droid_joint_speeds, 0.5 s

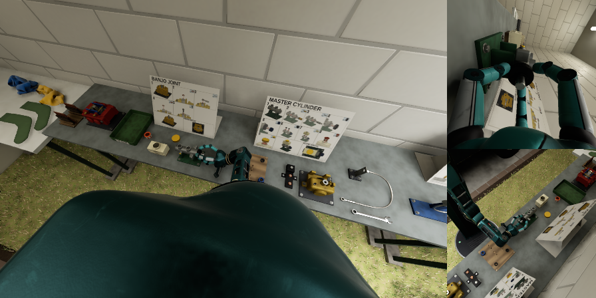R joints -13 15 61 51 -90 -85, 373 307 71, -17 99 0, 32 5 95, 46, tips 0 -31 153, 27 16 153, -27 16 153. Torso joints 774. Base. Camera 89 29 801, 44 21 -87, 43 -90 0

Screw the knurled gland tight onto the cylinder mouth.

[0.00, 0.02, -0.04, 0.00, -0.04, 0.05, 0.82, 0.000, 0.042, -0.017, -0.048, -0.027, -0.024, 0.047, -0.028, -0.026, 0.000, 0.000, 0.000, 0.000]
